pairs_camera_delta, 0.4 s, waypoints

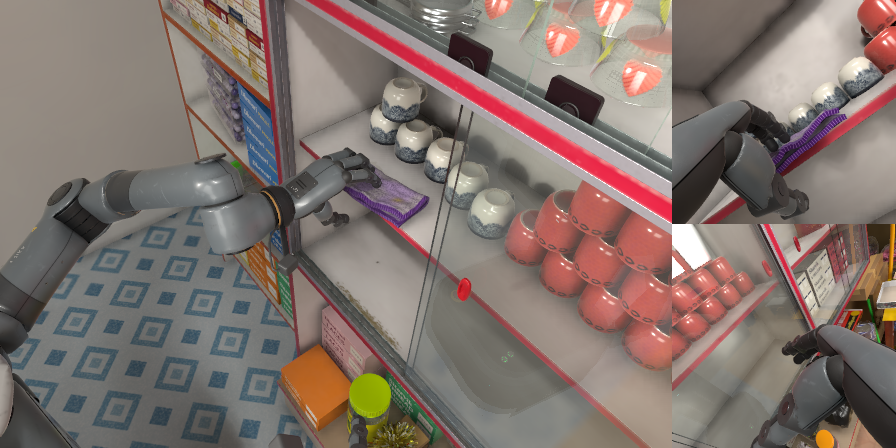R 75 262 578, 39 -25 89, 85 48 -23, 96, tips 17 -13 122, 29 106 124, 6 107 125, -18 107 121. L 34 -42 831, 56 15 81, -56 79 24, 62, tips 17 -6 123, 27 -85 125, 6 -84 124, -16 -88 121. Camera 1569, 0 -68 -73

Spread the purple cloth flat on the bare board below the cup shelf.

R: position x=+0 y=+0 z=+0 rotation rx=+0.0 ry=+0.0 rz=+0.0 | L: position x=-11 y=-24 z=+23 rotation rx=+0.0 ry=+0.4 rz=+0.3 grip=-5 thumb thumb_x=+0 thumb_y=-6 thumb_z=+0 index index_x=+0 index_y=+1 index_z=-1 middle middle_x=+0 middle_y=+2 middle_z=+0 ring ring_x=+0 ring_y=+4 ring_z=+0
